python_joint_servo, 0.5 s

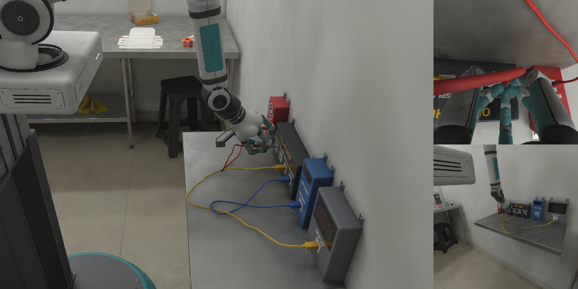R joints -16 59 111 4 -33 -37, 643 157 861, 66 15 -73, 45 70 55, 11, tips 0 -19 145, 17 0 144, 6 8 141, -7 9 142, -10 -4 141. Torso joints 825. Camera 398 -819 1511, 8 83 -55, 100 -6 4
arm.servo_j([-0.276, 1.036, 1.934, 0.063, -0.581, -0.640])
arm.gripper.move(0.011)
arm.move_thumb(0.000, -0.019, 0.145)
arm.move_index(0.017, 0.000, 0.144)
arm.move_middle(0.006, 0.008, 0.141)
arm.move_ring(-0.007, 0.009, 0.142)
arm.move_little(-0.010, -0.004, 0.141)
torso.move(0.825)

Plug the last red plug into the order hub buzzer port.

arm.servo_j([-0.271, 1.046, 1.906, 0.063, -0.573, -0.646])
arm.gripper.move(0.000)
arm.move_thumb(0.000, -0.014, 0.142)
arm.move_index(0.009, -0.003, 0.140)
arm.move_middle(0.005, 0.006, 0.141)
arm.move_ring(-0.006, 0.008, 0.140)
arm.move_little(-0.009, -0.003, 0.140)
